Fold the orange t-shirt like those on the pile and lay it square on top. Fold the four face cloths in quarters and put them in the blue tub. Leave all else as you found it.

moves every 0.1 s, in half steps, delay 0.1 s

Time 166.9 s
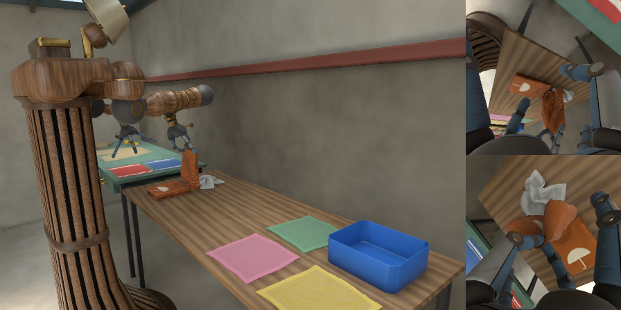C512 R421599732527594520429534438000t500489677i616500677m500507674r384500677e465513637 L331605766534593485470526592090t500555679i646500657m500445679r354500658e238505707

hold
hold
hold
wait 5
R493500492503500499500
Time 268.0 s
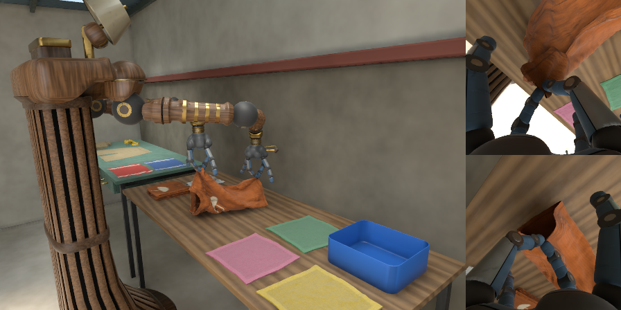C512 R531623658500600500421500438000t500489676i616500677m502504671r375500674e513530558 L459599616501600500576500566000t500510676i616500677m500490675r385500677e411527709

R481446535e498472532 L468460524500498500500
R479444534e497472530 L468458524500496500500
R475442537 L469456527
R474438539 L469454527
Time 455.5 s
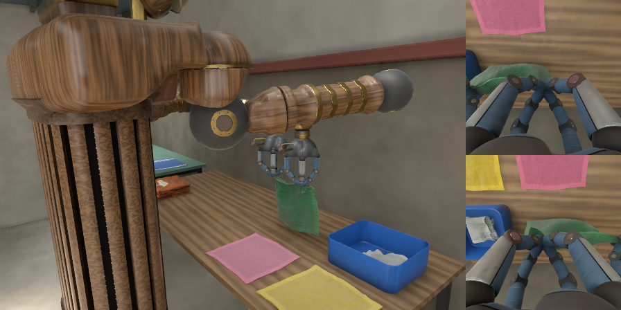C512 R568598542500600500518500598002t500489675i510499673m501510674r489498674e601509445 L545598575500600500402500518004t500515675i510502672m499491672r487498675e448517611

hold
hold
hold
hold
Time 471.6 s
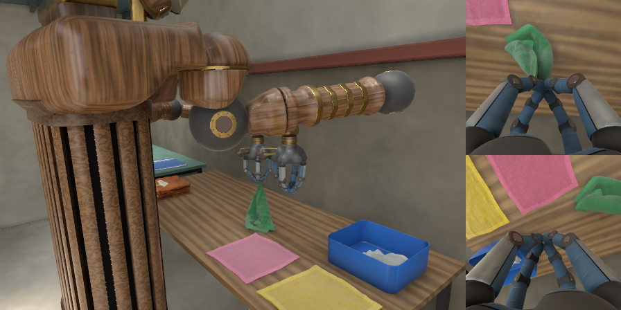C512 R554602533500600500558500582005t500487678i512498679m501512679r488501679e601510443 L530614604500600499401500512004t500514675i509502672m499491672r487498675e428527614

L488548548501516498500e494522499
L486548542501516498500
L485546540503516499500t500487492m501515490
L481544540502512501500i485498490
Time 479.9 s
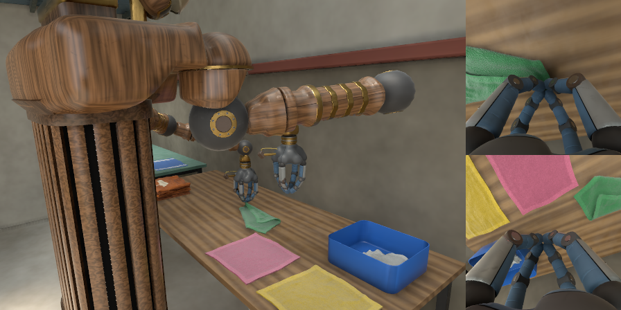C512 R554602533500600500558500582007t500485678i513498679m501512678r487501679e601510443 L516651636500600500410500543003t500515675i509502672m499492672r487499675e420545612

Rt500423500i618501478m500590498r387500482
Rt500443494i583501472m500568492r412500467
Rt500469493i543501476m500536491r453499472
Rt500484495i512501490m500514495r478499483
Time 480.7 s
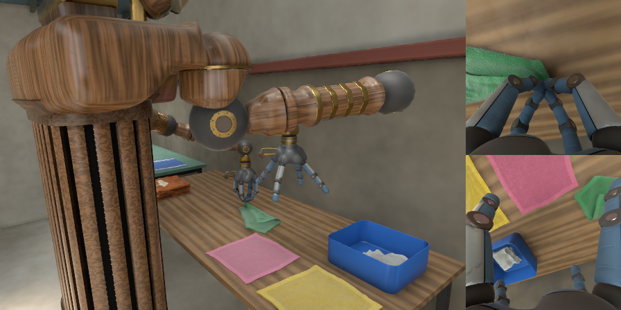C512 R554602533500600500558500582195t500387679i640500663m500610679r354501657e601510443 L516651636500600500410500543003t500515675i509502672m499492672r487499675e420545612

R496504503500494500500t500503500m500499500r500499500
R497504505500492500500t500504499m500497499
R496506507500490500500t500504501i501500499m500494501r502500502
R495506506500488500500t500500499i501500499m500501499r500500499
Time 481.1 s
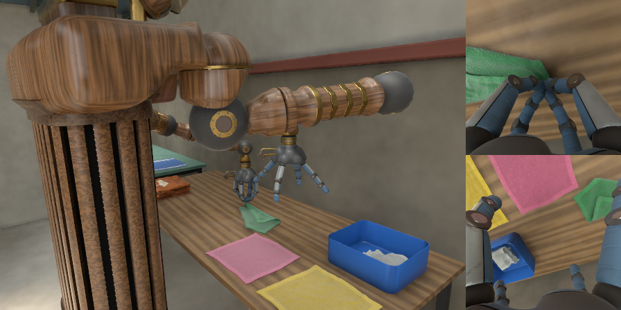C512 R554602534500600500555500584194t500393679i645500658m500607680r354500658e601510444 L516651636500600500410500543003t500515675i509502672m499492672r487499675e420545612

R494506508500488500500t500503499m500498499
R496506509501488498500t500503499m500498499 L499498497
R496508509501486498500t500504500m500495499r497500498
R495508511502486501500t500504500m500496500
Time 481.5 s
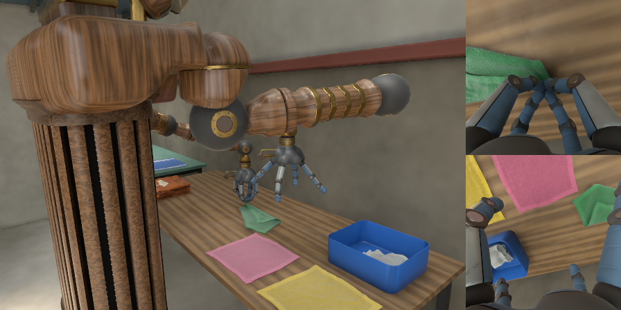C512 R553604537500600500547500588186t500397679i646500658m500602679r358500661e600511447 L516651636500600500410500543003t500515675i509502672m499492672r487499675e420545612

R495510511502484501500t500506500m500496500
R495510511500484500500t500503500m500495500
R494510513500484500500t500504500m500495500e493502519
R493508514500482500500t500502500m500495500
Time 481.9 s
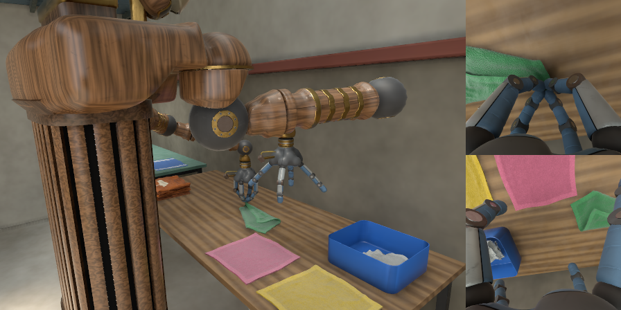C512 R552606539500600500536500593175t500403679i646500657m500597679r354500658e600514449 L516651636500600500410500543003t500515675i509502672m499492672r487499675e420544612

R495508515500482500500t500504500m500495500
R493510514500482500500t500508500m500495500 L499500497
R493512514501482498500t500504500m500495500
R492512516503480499500t500507500m500495500
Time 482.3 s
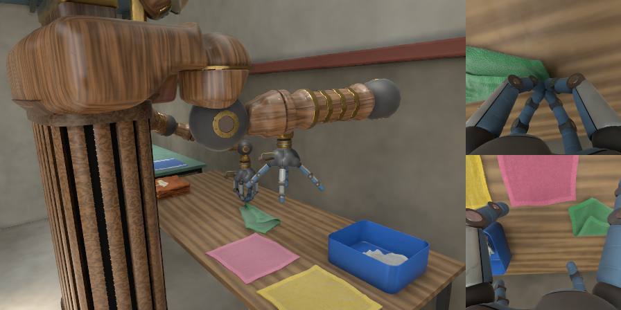C512 R551608543500600499523501597164t500408679i646500657m500591679r354500658e598515453 L515651636500600500410500543003t500515675i509502672m499492672r487499675e420545612

R492512516502480501500t500502500m500495500
R492514516500480500500t500507500m500495500
R493514519500478500500t500503500m500495500e491506522
R491514518500478500500t500507500m500495500 Le503500499
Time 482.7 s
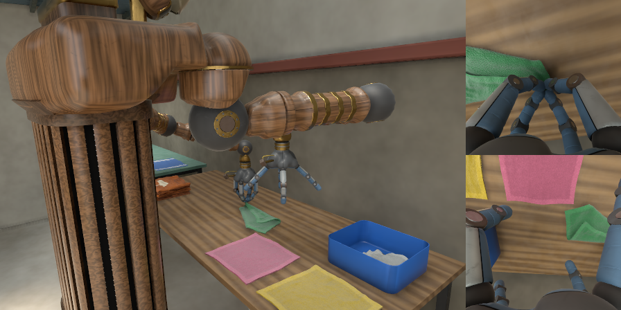C512 R549610547500600500507500600152t500414679i646500657m500586679r354500658e597517457 L515651636500600500410500543003t500515675i509502672m499492672r487499675e420545612

R491514518501478498500t500503500m500495500e489508523
R491518518500478500500t500507500m500495500e490512520
R492510521502478501500t500502500m500495500e490508520
R491516518502478501500m500495500e489512522
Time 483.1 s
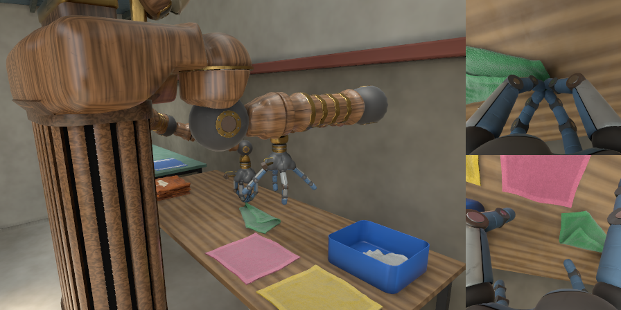C512 R548613552500600500490500599141t500420679i646500657m500580679r354500657e594519462 L515651636500600500410500543003t500515675i509502672m499492672r487499675e420544612

R490518520501478498500t500502500m500495500
R489516522501478498500t500507500m500495500
R490514520500476500500t500505500m500495500
R490516520502476501500t500505500m500495500
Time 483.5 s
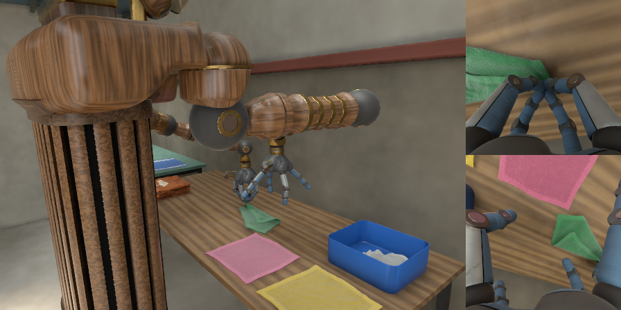C512 R546617557500600500473500596131t500424679i646500657m500574679r354500657e592521467 L515651636500600500410500543003t500515675i509502672m499492672r487499675e420544612

R490516520502478501500t500504500m500496500
R494510513501486498500t500504500m500497500
Rt500504500i499500501m500493500r501500501
Rt500509499i495500504m500485498r507500506
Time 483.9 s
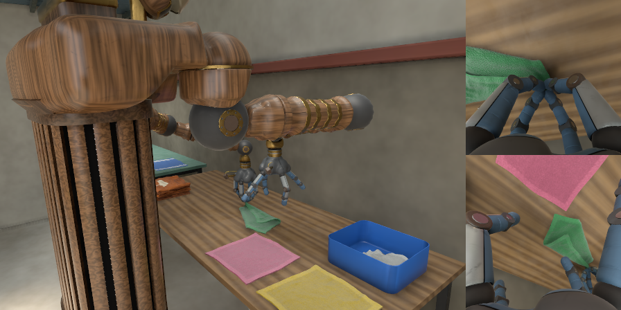C512 R544620561500600500458500591120t500430679i646500657m500570679r354500657e589524471 L515651636500600500410500543003t500515675i509502672m499492672r487499675e420544612

Rt500501500i500501500m501500500r499500500
Rm500504500
Ri503500497m500508501
hold
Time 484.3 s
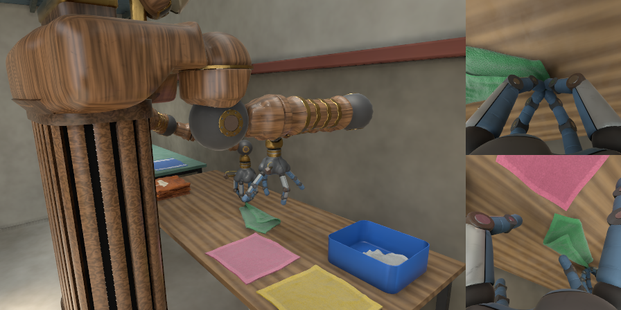C512 R544620561501600500458500591112t500433679i645500659m500565678r356500659e589524471 L515651636500600500410500543003t500515675i509502672m499492672r487499675e420544612

R500502496
hold
hold
hold
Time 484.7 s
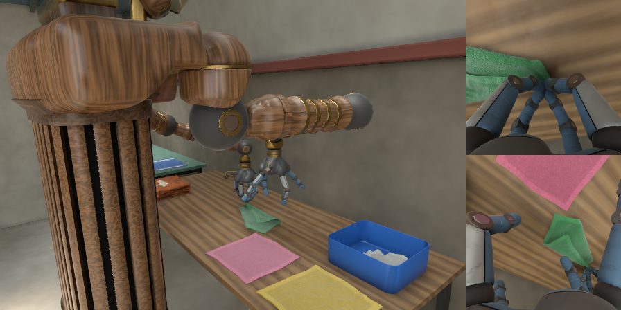C512 R544620561501600500458500591116t500432679i646500657m500568679r354500657e589524471 L515651636500600500410500543003t500515675i509502672m499492672r487499675e420544612

R496506509500490500500t500502500m500498500
R491514518500480500500t500507499i496500503m500490499r504500503e485506522
R489518522500476500500t500505500i500500501m500495500r500500501e483506525
R489518522502476501500t500506499i498500502m500492499r502500502
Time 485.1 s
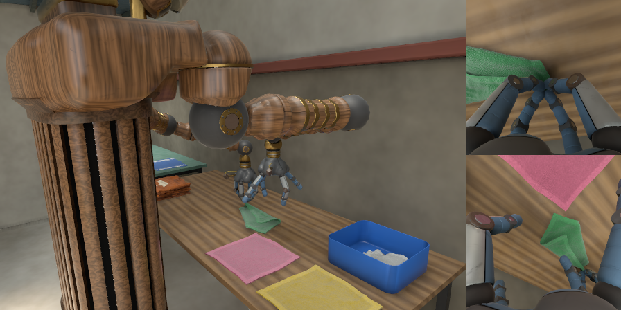C512 R543621564500600500450500586108t500436678i644500659m500563678r356500659e588525473 L515651636500600500410500543003t500515675i509502672m499492672r487499675e420544612

R490518520500478500500t500501501i502500499m500499501r498500498
R491514522500478500500t500503500m500495500r499500500
R489516522500476500500t500509499i496500504m500486498r504500503
R491516522502476501500t500504500i500500499m500496500r499500499
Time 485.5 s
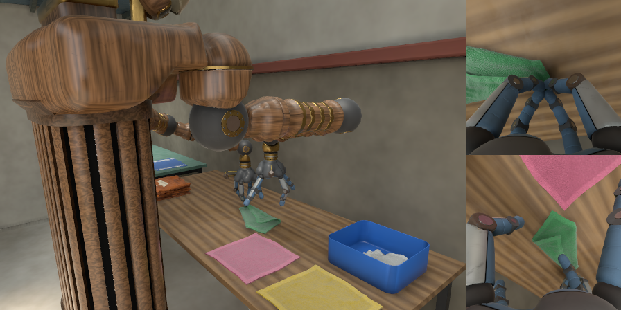C512 R541625569500600499435500576100t500440679i646500658m500559679r355500658e584527478 L515651636500600500410500543003t500515675i509502672m499492672r487499675e420545612

R491516522503478499500t500504500i501500499m500498500r499500499
R494516522501480498500t500504500i501500499m500496500r499500499
R492516521500478500500t500501501i502500498m500499501r498500499e480506523
R491516522502478501500t500504501m500496501
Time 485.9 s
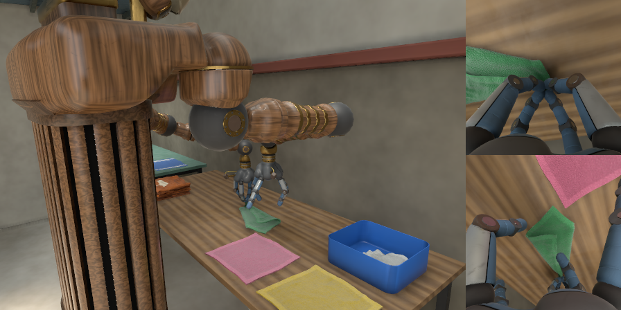C512 R539629575500600499423500564086t500446678i645500658m500552678r355500658e580530482 L515651636500600500410500543003t500515675i509502672m499492672r487499675e420545612

R491514522503480499500t500501500i501500499m500501500
R492516521501480498500t500506498i498500502m500492498r503500503
R490516520500480500500t500503500i501500500m500498500r501500500
R490516520502482501500t500504501m500496501
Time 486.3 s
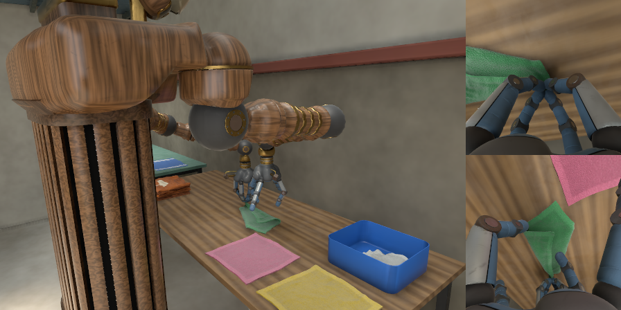C512 R537632580500600499414500550078t500450678i645500658m500548678r355500658e576532487 L515651636500600500410500543003t500515675i509502672m499492672r487499675e420545612

R490516520503482499500t500503501m500498501r499500499
R489518519501482498500t500505500m500496500
R489518517500482500500t500506500i501500499m500495500
R489518517502482501500t500505500m500495500
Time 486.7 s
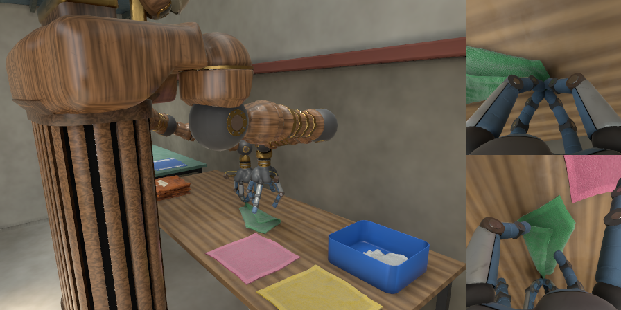C512 R535636585500600499407500538071t500455679i645500659m500545679r357500660e571535491 L515651636500600500410500543003t500515675i509502672m499492672r487499675e420545612

R490518515503484499500t500505500m500495500
R489520513501486498500t500505500m500495500e479508516
R489520513500486500500t500505500m500495500e478506518
R489518513500486500500t500505500m500495500e480510515
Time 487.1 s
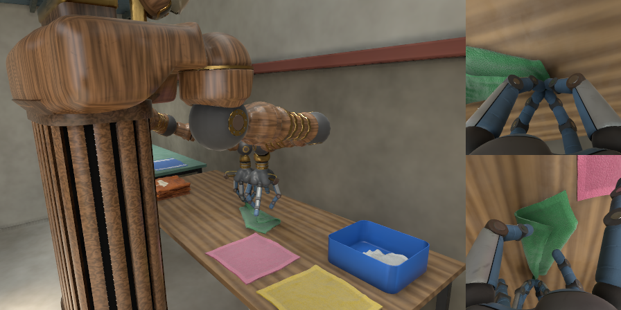C512 R533640588500600499404500526058t500461679i644500659m500539679r356500659e567538495 L515651636500600500410500543003t500515675i509502672m499492672r487499675e420545612

R489518513502486501500t500505500m500495500
R490520511502488501500t500505500m500495500
R490522511502490501500t500505500m500495500
R488524510502490501500t500503499m500496499
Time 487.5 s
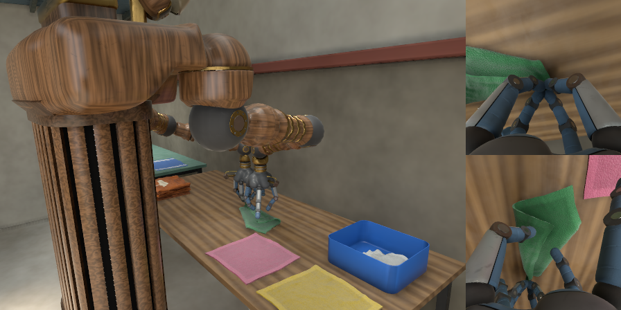C512 R531645592499600500401499516047t500467679i644500659m500534679r356500659e562541497 L515651636500600500410500543003t500515675i509502672m499492672r487499675e420545612

R489524508500490500500t500509496i499500501m500487495r501500500
R493522505501492498500t500503500i502500498m500496500r498500498
R495514502t500505498i501500499m500493497r499500499
Rt500497502i502500498m500504502r495500495
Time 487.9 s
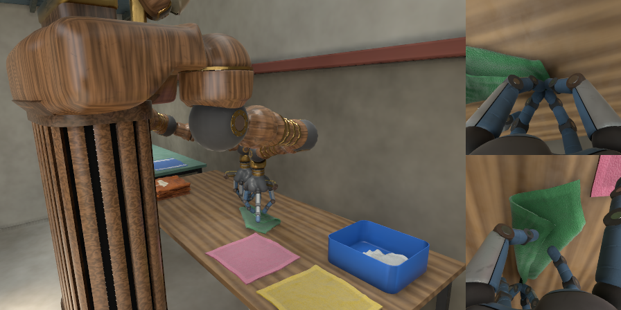C512 R529650594499600500400500510032t500474677i644500660m500526677r359500662e558545500 L515651636500600500410500543003t500515675i509502672m499492672r487499675e420545612

R501500498502500501500t500502499m500496498r496500497
Rt500508497i498500501m500488495r500500499
Rt500500501i503500497m500500501r496500496
R499506497500498500500t500504498i501500499m500495498r501500500
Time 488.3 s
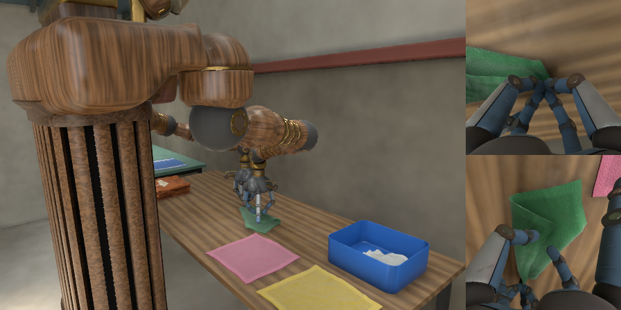C512 R529650594499600500400499510022t500478676i641500662m500519674r358500661e558545499 L515651636500600500410500543003t500515675i509502672m499492672r487499675e420545612

R497512496500496500500t500494503i508500493m500509505r496500497
R497520496500496500500i505500496
R497522496500494500500i505500496
R497524496501494503500t500498501m500503501e490512502
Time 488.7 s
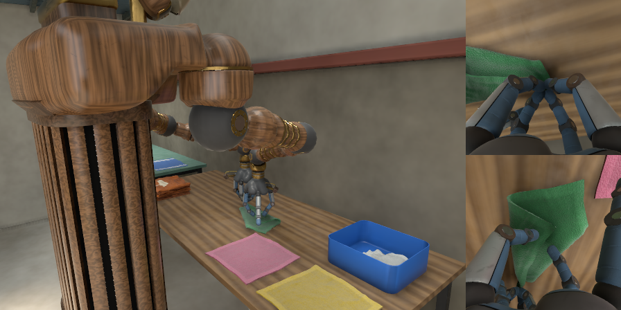C512 R528653594499600500400499507033t500474678i645500659m500526678r354500657e557547500 L515651636500600500410500543003t500515675i509502672m499492672r487499675e420545612

R499524497
R500522496500498500500i501500499
R499518497t500502500m500498500
R501508498t500505498i501500499m500493497r501500501
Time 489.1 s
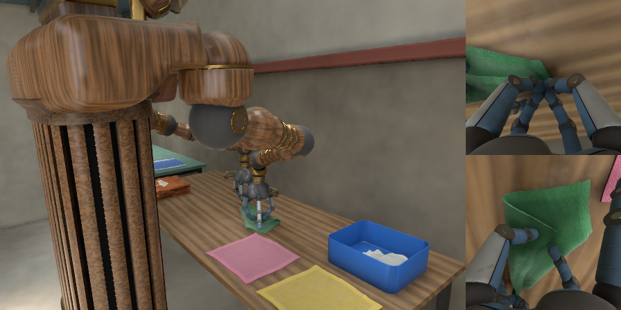C512 R528658594498600500400498504035t500473679i644500659m500527679r354500657e555549500 L515651636500600500410500543003t500515675i509502672m499492672r487499675e420544612

R504502497t500511495i498500502m500484492r504500504
R506502496t500517491i494500505m500475486r508500507
Rt500516491i491500507m500477486r509500508
R504500497i491500507m500485491r508500507
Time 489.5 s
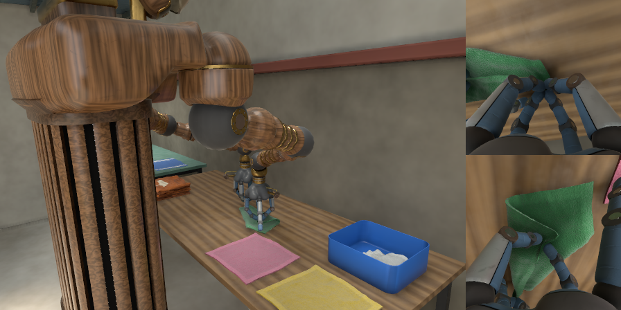C512 R529659594498600500400498504003t500487672i640500663m500509670r359500662e555550500 L515651636500600500410500543003t500515675i509502672m499492672r487499675e420544612

R505500498502500501500t500506497i494500505m500491495r509500507
R506500496i497500502r507500505
R504500495t500507497m500490495r505500504
R504500497499500502500t500509495i498500501m500489494
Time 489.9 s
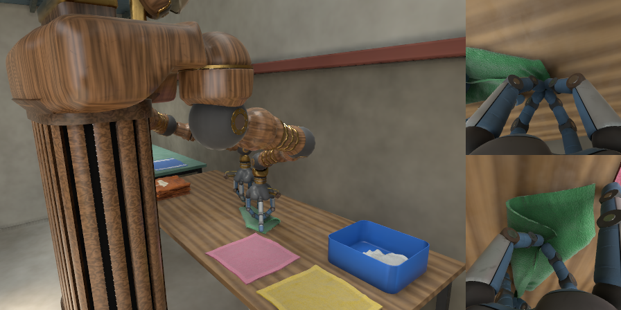C512 R530659593498600500400498504001t500487673i630500670m500507669r370500670e556550499 L515651636500600500410500543003t500515675i509502672m499492672r487499675e420544612

R505500498t500511495i497500502m500488494
R504500497t500512494i496500502m500487493
R504498497t500512494i496500502r501500501
R504500497502500501500t500513493m500485491
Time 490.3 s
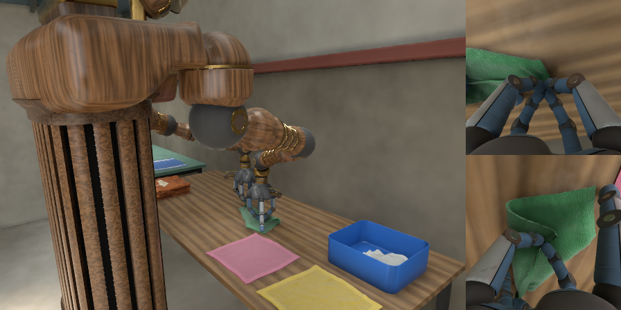C512 R531659593497600500400497504000t500488675i627500672m500507671r371500671e556551499 L515651636500600500410500543003t500515675i509502672m499492672r487499675e420544612

R505500498i496500502r501500500
Ri495500502
Rm500484489
Ri496500502
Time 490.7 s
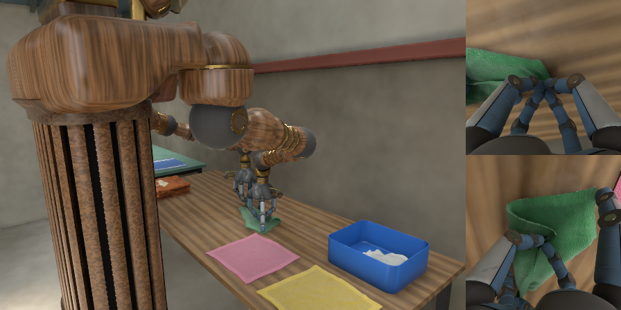C512 R532659594496600500400496504000t500489675i621500675m500508673r376500674e557551498 L515651636500600500410500543003t500515675i509502672m499492672r487499675e420544612

Ri495500502m500483489
hold
Rt500513492
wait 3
R500492496 L500492496
R500482496 L499484493
R500476496 L499480493
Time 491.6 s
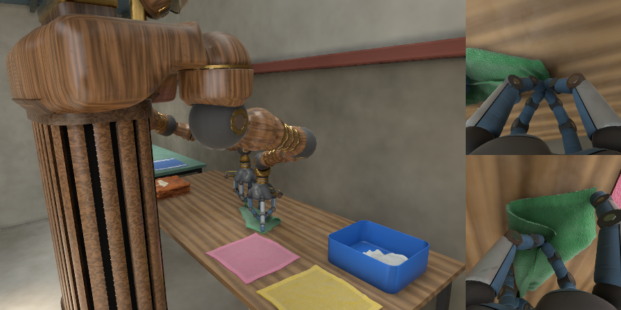C512 R532658593497600500400497504000t500489676i616500677m500507673r377500675e557550498 L515650636500600500410500543003t500515675i509502672m499492672r487499675e420544612

R500474496499500497500 L500478491
R501470494e508476502 L500474491500498500500
R502466492e511474501 L501472489
R504464491 L503470488
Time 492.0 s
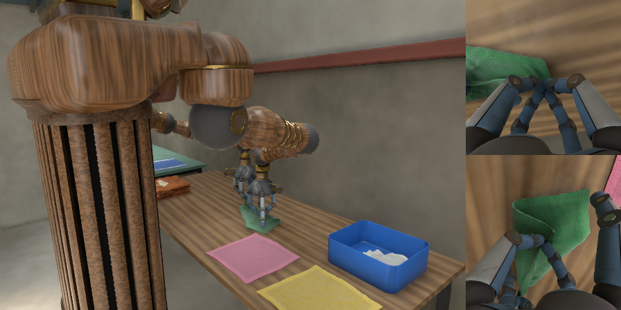C512 R532652593498600500400498504000t500489676i616500677m500507673r377500675e560546498 L515646635500600500409500542003t500515675i509502672m499492672r487499675e419542613

R504464491499500497500 L504468487500498500500
R504464491 L504468487
R504462491499500497500 L506468487500498500500
R508460488 L511466487e507476504
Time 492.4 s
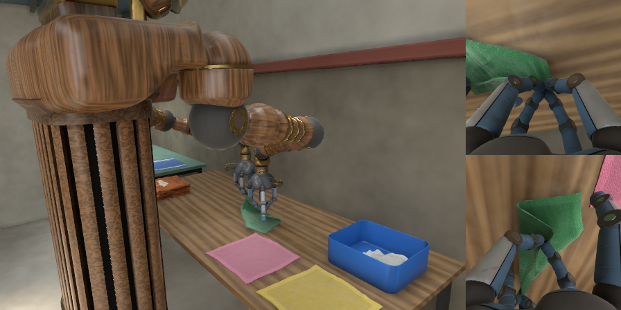C512 R533644591499600500400499504000t500488676i615500677m500507673r377500675e563541497 L516639632500600500409500541003t500515675i509502672m499492672r487499675e418538613

R509460486500498500500e520472492 L512464484500496500500e513476502
R514458485500496500500 L513464482
R517458484500496500500 L516464481500496500500
R522460482 L517466479
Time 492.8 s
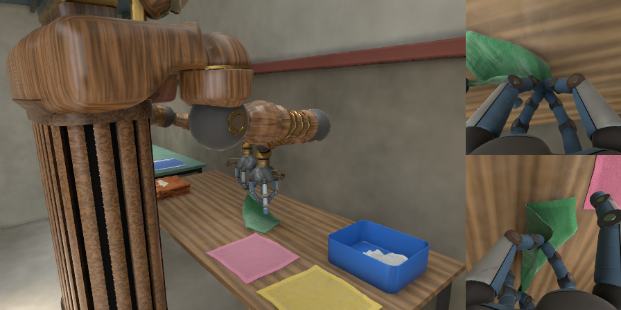C512 R535635589500600500400500503000t500488676i616500677m500507673r377500675e567535494 L519631630501600500408501539003t500515675i509502672m499492672r487499675e419534614

R525460481500498500500 L518466477500496500500
R528460480500496500500e522474482 L519464478
R528460480500496500500e522472482 L520464477499496502500
R530460479499496502500e522478482 L520464477500496500500
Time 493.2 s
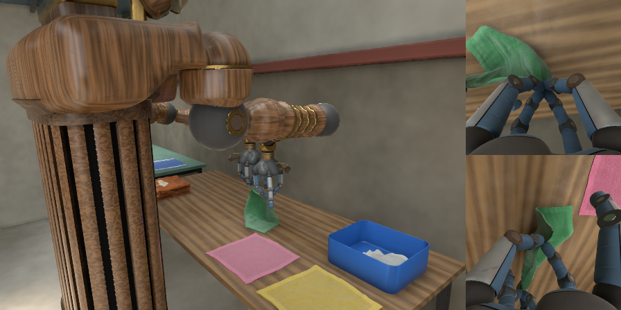C512 R541626586500600500400500501000t500488676i615500677m500507673r377500675e573530490 L523624626501600500407500537003t500515675i509502672m499492672r487499675e421530614

R528464478499496502500e522478477 L520466477500496500500
R529460481500496500500e521476479 L520464477500496500500
R528464480498496499500 L520468477500494500500e523482498
R528466478498496499500e519486480 L519472478500494500500
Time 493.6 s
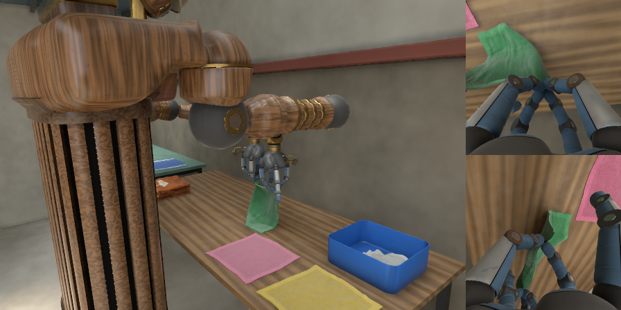C512 R547618582500600501400500497000t500488676i615500677m500507673r377500675e578524485 L528616621500600500406500534003t500515675i509502672m499492672r487499675e425526615

R529462481500494500500e521484479 L521466479500496500500e523480498
R530472479499494502500 L519474474499496502500e523484498
R530466484500494500500 L521468479500494500500
R527474482500496500500 L519476478500494500500
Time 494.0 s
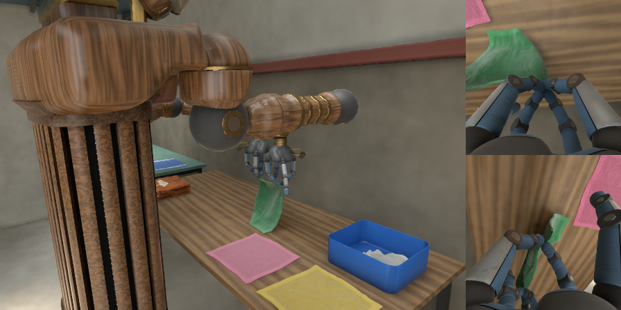C512 R554610578500600500400500493000t500488676i615500677m500507673r378500675e583520480 L532609617500600500405500530003t500515675i509502672m499492672r487499675e429522614

R526472484500496500500 L520474481500496500500
R526474484500496500500 L520476481500496500500
R526476484500496500500 L518478482500496500500
R525478485500496500500e509482486 L518480482500496500500
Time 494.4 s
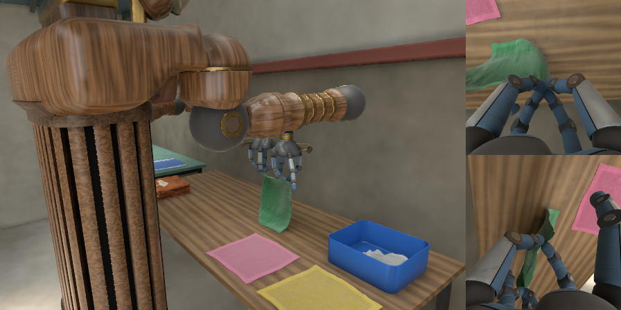C512 R560604575500600500400500490000t500489676i615500677m500507673r378500675e586517475 L537604613500600500403500526003t500515675i509502672m499492672r487499675e433520614

R525480485498496499500 L518480482500496500500
R522482486498496499500 L516482486
R517486488500496500500 L513486486500498500500
R516486490 L511488487500496500500
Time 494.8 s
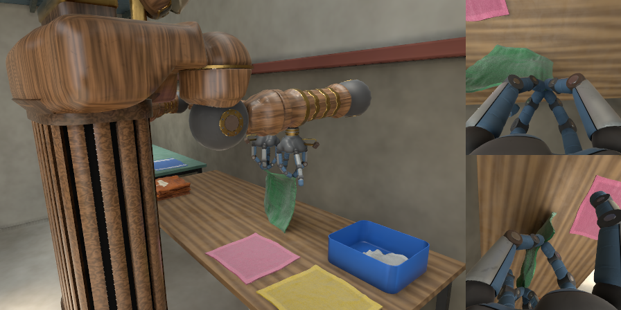C512 R565600572500600500401500487000t500489676i615500677m500507673r378500675e588514472 L540599610500600500403500524003t500515675i509502672m499492672r487499675e437518613

R513488491500498500500 L508490488
R508494493 L506494492
R502498496 L502498496
hold
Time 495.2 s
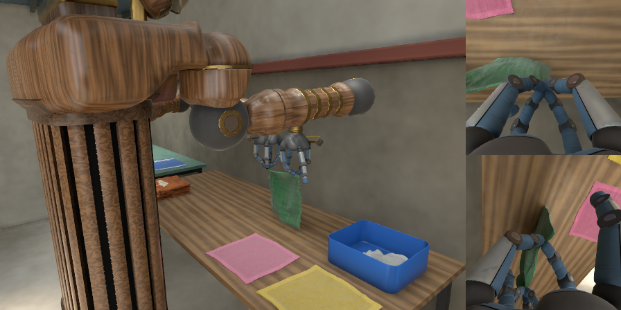C512 R568597571500600500401500485000t500489676i615500677m500507673r378500675e589513470 L543597608500600500402500522003t500514675i509502672m499492672r487499675e439517613

hold
hold
hold
hold
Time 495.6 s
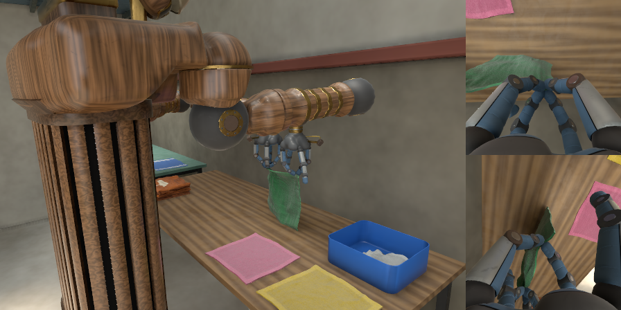C512 R568597571500600500401500485000t500489676i615500677m500507673r378500675e589513470 L543597608500600500402500522003t500514675i509502672m499492672r487499675e439517613

hold
hold
hold
hold
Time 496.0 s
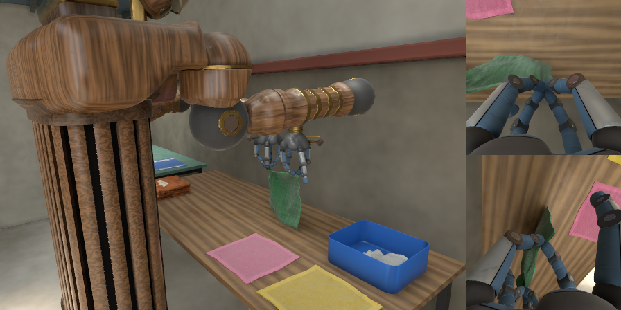C512 R568597571500600500401500485000t500489676i615500677m500507673r378500675e589513470 L543597608500600500402500522003t500514675i509502672m499492672r487499675e439517613

hold
hold
hold
hold
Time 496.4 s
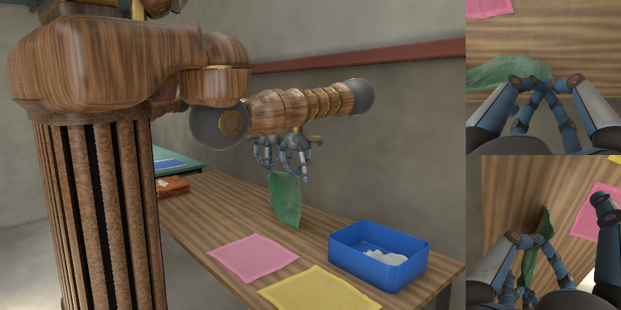C512 R568597571500600500401500485000t500489676i615500677m500507673r378500675e589513470 L543597608500600500402500522003t500514675i509502672m499492672r487499675e439517613

hold
hold
hold
hold
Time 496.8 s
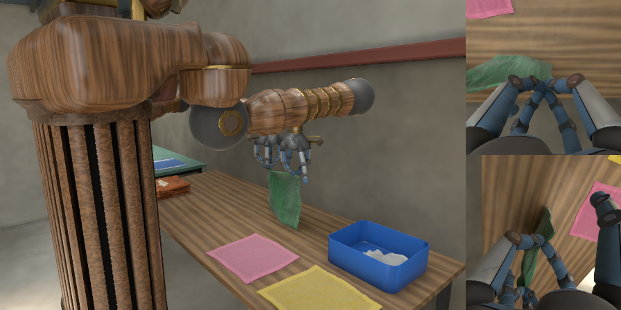C512 R568597571500600500401500485000t500489676i615500677m500507673r378500675e589513470 L543597608500600500402500522003t500514675i509502672m499492672r487499675e439517613

hold
hold
hold
hold
